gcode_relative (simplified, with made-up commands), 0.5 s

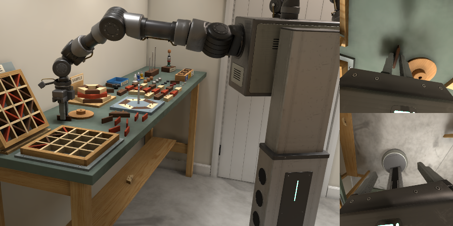R 367 -121 303, 0 0 -100, 0 -100 0, 110. L 291 832 22, 0 0 -100, 96 -29 0, 18. Base. Camera -1171 665 505, 93 -18 -30, -18 -98 5

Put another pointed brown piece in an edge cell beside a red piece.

T2 G91 G1 X-0.1 Y-0.4 Z3.1 A0.0 B0.0 C0.0 S0.0
